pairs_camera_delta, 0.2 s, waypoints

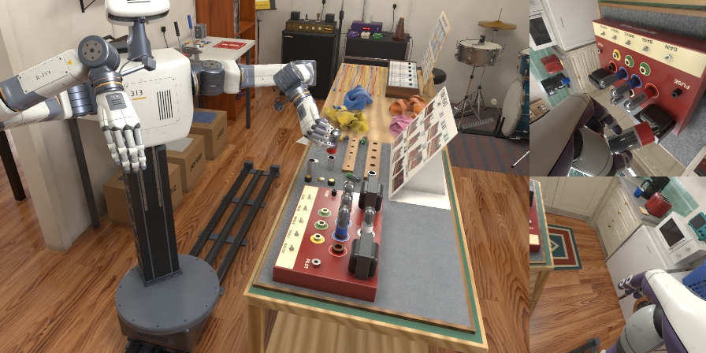R -295 -51 954, -2 86 51, 50 45 -74, 96, tips 15 -12 123, 21 106 124, 4 106 125, -13 107 122, -28 104 102. L 198 -109 1252, 85 49 20, 30 -76 58, 14, tips 15 -27 124, 15 -67 125, 7 -45 63, -10 -43 56, -22 -42 51. Base. Camera 788, 2 -86 -51

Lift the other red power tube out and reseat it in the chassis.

R: position x=+0 y=+0 z=+0 rotation rx=+0.1 ry=+0.0 rz=+0.0 | L: position x=-2 y=+17 z=-37 rotation rx=-7.1 ry=-5.0 rz=-5.4 grip=-14 thumb thumb_x=+1 thumb_y=-11 thumb_z=-3 index index_x=+2 index_y=+11 index_z=-3 middle middle_x=+0 middle_y=+0 middle_z=+0 ring ring_x=+0 ring_y=+1 ring_z=+0 little little_x=+0 little_y=+0 little_z=+0 | base forward=+0 left=+0 turn_left=+0.0
